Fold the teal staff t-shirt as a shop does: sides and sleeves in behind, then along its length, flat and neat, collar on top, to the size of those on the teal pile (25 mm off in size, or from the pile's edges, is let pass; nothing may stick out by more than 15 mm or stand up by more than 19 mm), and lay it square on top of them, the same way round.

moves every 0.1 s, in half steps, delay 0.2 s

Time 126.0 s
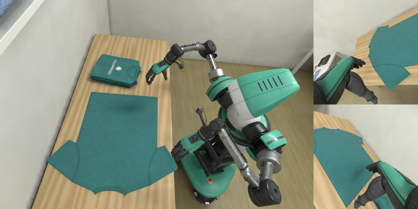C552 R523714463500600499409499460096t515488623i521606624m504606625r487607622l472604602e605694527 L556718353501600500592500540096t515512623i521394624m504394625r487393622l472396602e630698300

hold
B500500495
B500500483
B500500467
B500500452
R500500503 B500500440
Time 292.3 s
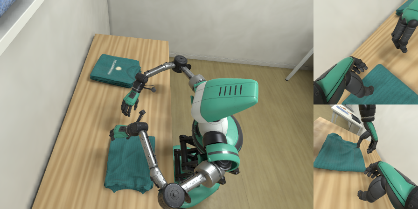C552 R485750428497598483447484417054t515512624i521581625m504582625r487582621l472584609e561719512 L476750384499600505597502476054t515488624i521419625m504418625r488418622l472416609e537711297

R456500538501514499500 L504500534502468504500e478488543
R453498535501512499500 L504498537502470504500
R453500535501512499500 L505500538502470504500
R451500534501512499500 L504500540502470504500
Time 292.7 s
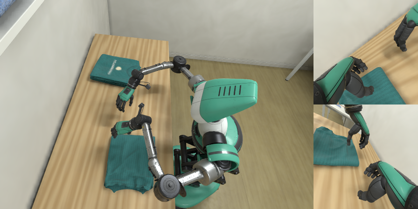C552 R476750436497599485440486422054t515512624i521581625m504582625r487582621l472584609e559719511 L477750390495600506600505499054t515488624i521419625m504418625r488418622l472416609e533709304

R448500534501512499500 L502500541502468504500
R450500532501512499500 L504500540500470503500
R451500531501512499500 L504500540500472503500
R454498528501510499500 L504498537502474504500
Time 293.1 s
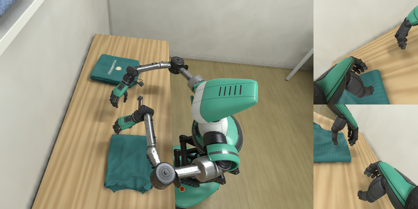C552 R465751443498599485433487427054t515512624i521581625m504582625r487582621l472584609e555719508 L477751398491599505597508521054t515488624i521419625m504418625r488418622l472416609e528708316

R457498522503510500500e477490484 L504498534500478503500e493492554
R464498518503508500500 L502500530501480501500e495492548
R468498516501506499500 L502500527501484501500
R473498513500506500500 L502498521500486503500
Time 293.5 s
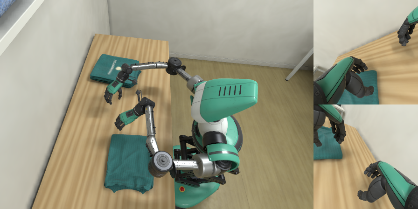C552 R456751448498599486428489432054t515512624i521581625m504582625r487582621l472584609e550719505 L478751406488599504592509538054t515488624i521419625m504418625r488418622l472416609e526707328

R479500510 L500500517499490501500
R485498507501504501500 L500500511500492500500
R490498504 L500500508
L502498504500496500500
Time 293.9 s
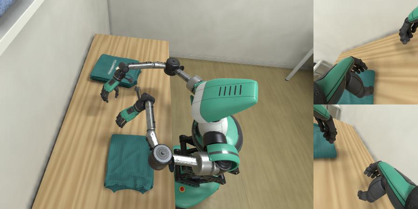C552 R451750450498599486426489434054t515512624i521581625m504582625r487582621l472584609e547718502 L478750410487599503588510546054t515488624i521419625m504418625r488418622l472416609e525707336

R500498500 L501498501
hold
hold
hold
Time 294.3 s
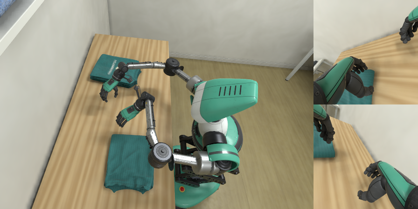C552 R450750451498599487425490435054t515512624i521581625m504582625r487582621l472584609e546718501 L478750411487599502587510548054t515488624i521419625m504418625r488418622l472416609e525707338

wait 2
B499497503
B497493509
B494487516
B492482522
B489477529
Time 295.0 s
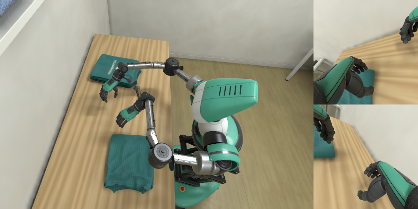C552 R449750450498599487426490434054t515512624i521581625m504582625r487582621l472584609e546718502 L478751410487599502586510549054t515488624i521419625m504418625r488418622l472416609e526707338

B487472535
B486467541
B485463546
B483460551
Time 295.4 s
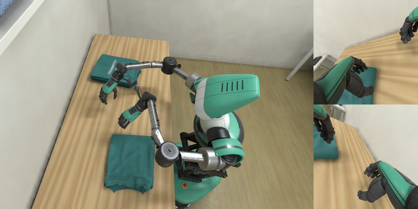C552 R450750446499599487431490428054t515512624i521581625m504582625r487582621l472584609e542718505 L481751408487599501582510556054t515488624i521419625m504418625r488418622l472416609e535707341

B481456555
B480453558
B479450561
B479448564
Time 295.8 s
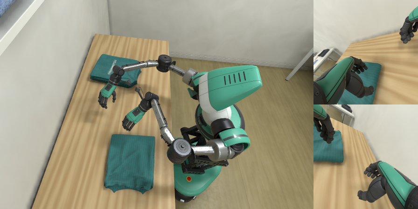C552 R450750438501599487442490419054t515512624i521581625m504582625r487582621l472584609e533718509 L487751405487599500573510567054t515488624i521419625m504418625r488418622l472416609e550707346

B478446566
B478446567
B478446567
B478446567
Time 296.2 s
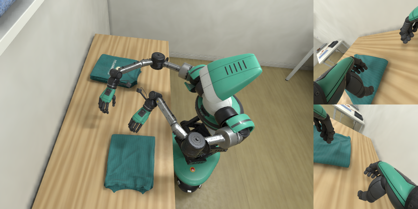C552 R453750429503599487458490410054t515512624i521581625m504582625r487582621l472584609e521718514 L495750403487599497560510579054t515488624i521419625m504418625r488418622l472416609e567707356

B478447565
B479449563
B480451561
B481453558
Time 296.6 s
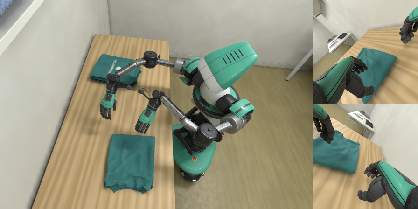C552 R457750419505599488476490404054t515512624i521581625m504582625r487582621l472584609e508718516 L503750402488599495544510589054t515488624i521419625m504418625r488418622l472416609e584707370

B482457554
B483461549
B484464544
B486468539
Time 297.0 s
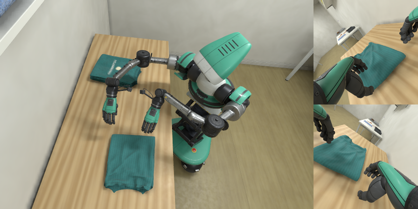C552 R462750413507599489490490401054t515512624i521581625m504582625r487582621l472584609e496718515 L510750403489599493530510595054t515488624i521419625m504418625r488418622l472416609e595707384

B489474533
B491479527
B493484520
B495489514
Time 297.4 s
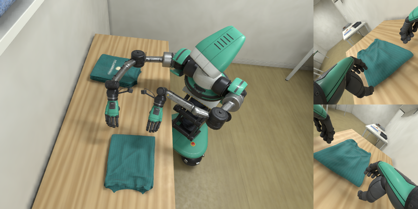C552 R467750408509599490504489401054t515512624i521581625m504582625r487582621l472584609e488718514 L516750404490599491517510598054t515488624i521419625m504418625r488418622l472416609e602707395

B497495507
hold
hold
hold
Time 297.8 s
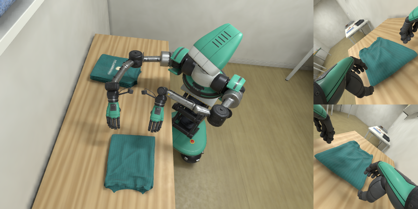C552 R468750406509599490508489401054t515512624i521581625m504582625r487582621l472584609e486718513 L518750404490599491513510599054t515488624i521419625m504418625r488418622l472416609e604707399

hold
hold
hold
hold
